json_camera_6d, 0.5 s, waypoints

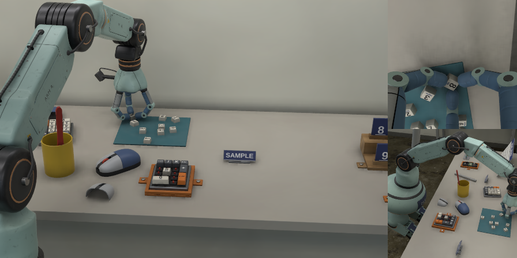R -174 -33 1813, -1 90 45, 71 -31 63, 18, tips 0 -16 132, 14 9 132, -16 9 133. Base. Camera 1592, 0 -89 -45
{"arm": {"position": [-0.174, -0.033, 1.813], "rotation": [-0.704, -0.322, 0.634, 0.711, -0.308, 0.633], "gripper": 0.018, "thumb": [0.000, -0.016, 0.132], "index": [0.014, 0.009, 0.132], "middle": [-0.016, 0.009, 0.133]}, "base": [0.000, 0.000, 0.000]}

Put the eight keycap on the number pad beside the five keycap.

{"arm": {"position": [-0.174, -0.041, 1.808], "rotation": [-0.702, -0.327, 0.633, 0.712, -0.314, 0.628], "gripper": 0.014, "thumb": [0.000, -0.017, 0.132], "index": [0.012, 0.007, 0.132], "middle": [-0.014, 0.008, 0.132]}, "base": [0.000, 0.000, 0.000]}
